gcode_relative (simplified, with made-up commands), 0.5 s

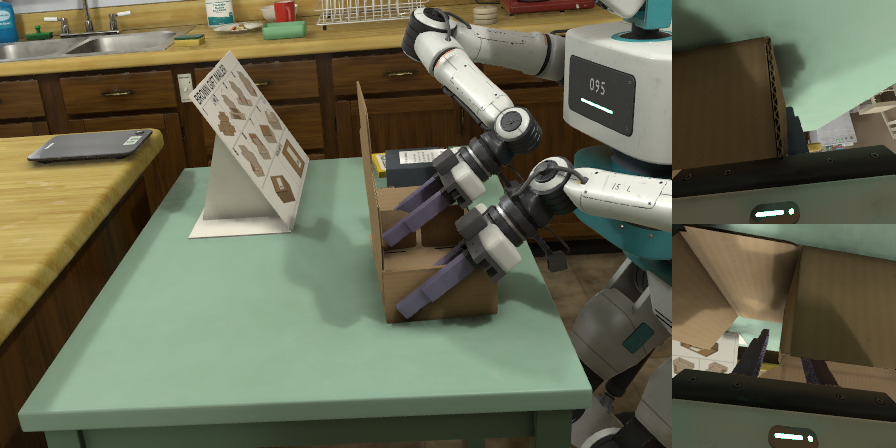R 501 -13 44, 80 -15 -58, 18 98 0, 50. L 542 212 27, 79 -14 -60, 17 98 1, 9. Base. Camera 803 1156 557, -16 -91 -38, -97 21 -8

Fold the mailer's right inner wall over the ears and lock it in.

T1 G91 G1 X-24.6 Y-4.4 Z51.5 A4.5 B17.3 C1.7 S50.3
T2 G91 G1 X0.0 Y0.0 Z0.0 A0.0 B0.0 C0.0 S0.0
